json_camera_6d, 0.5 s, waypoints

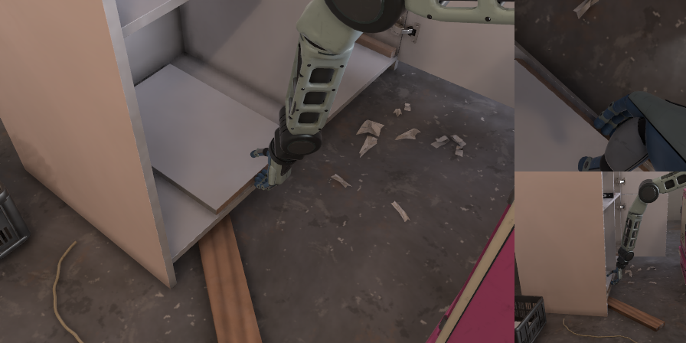R 6 -16 1225, -66 -8 75, 39 81 43, 38, tips 12 14 104, 17 65 105, 3 65 105, -10 65 102, -23 67 92. Camera 1000, 0 -66 -75
{"arm": {"position": [0.006, -0.016, 1.225], "rotation": [0.638, -0.579, 0.508, 0.392, 0.812, 0.432], "gripper": 0.038, "thumb": [0.012, 0.014, 0.104], "index": [0.017, 0.065, 0.105], "middle": [0.003, 0.065, 0.105], "ring": [-0.010, 0.065, 0.102], "little": [-0.023, 0.067, 0.092]}}

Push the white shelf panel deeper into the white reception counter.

{"arm": {"position": [0.000, -0.020, 1.229], "rotation": [0.638, -0.579, 0.508, 0.390, 0.812, 0.434], "gripper": 0.038, "thumb": [0.013, 0.014, 0.104], "index": [0.017, 0.064, 0.106], "middle": [0.003, 0.065, 0.105], "ring": [-0.011, 0.066, 0.102], "little": [-0.023, 0.067, 0.092]}}
